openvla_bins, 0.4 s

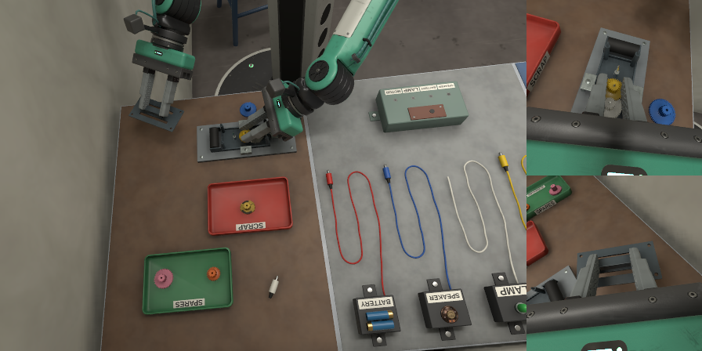R -226 -142 717, -28 93 25, -92 -34 21, 39. L -35 -95 748, -76 38 52, -19 -90 38, 19. Base. Camera 691, -7 -37 -93

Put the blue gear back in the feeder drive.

128 128 128 128 128 128 67 129 125 117 128 128 128 44 128 128 128
